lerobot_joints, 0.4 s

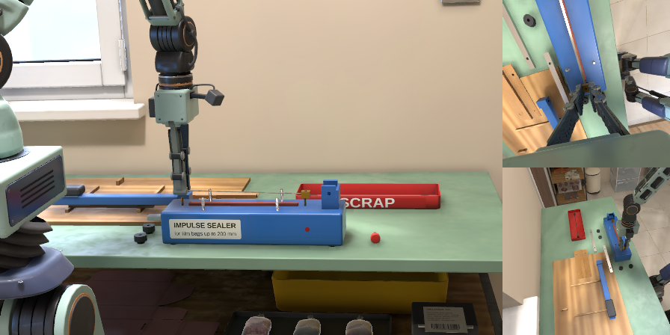R joints 47 33 18 119 -19 31 -104, 388 -214 110, 0 1 -100, -100 2 0, 13. Torso joints 417. Base. Camera -1110 -613 504, 96 17 -23, 16 -99 -5
{"j1.pos": 46.9, "j2.pos": 33.2, "j3.pos": 18.5, "j4.pos": 119.1, "j5.pos": -18.5, "j6.pos": 30.7, "j7.pos": -104.0, "grip.pos": 10, "t1.pos": 417.3, "forward.pos": 0.0, "left.pos": 0.0, "turn_left.pos": 0.0}

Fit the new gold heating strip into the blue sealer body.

{"j1.pos": 46.3, "j2.pos": 33.3, "j3.pos": 18.2, "j4.pos": 118.9, "j5.pos": -18.7, "j6.pos": 30.9, "j7.pos": -103.6, "grip.pos": 6, "t1.pos": 417.3, "forward.pos": 0.0, "left.pos": -0.1, "turn_left.pos": 0.0}
